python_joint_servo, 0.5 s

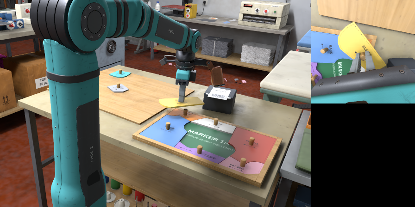R joints 11 -5 113 1 71 69, 587 -101 884, 1 1 -100, 99 16 1, 14. Camera -429 -352 1322, 86 30 -41, 35 -94 5
arm.servo_j([0.194, -0.082, 1.968, 0.011, 1.245, 1.209])
arm.gripper.move(0.014)

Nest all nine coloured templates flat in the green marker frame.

arm.servo_j([0.464, -0.160, 2.048, -0.003, 1.251, 1.660])
arm.gripper.move(0.000)
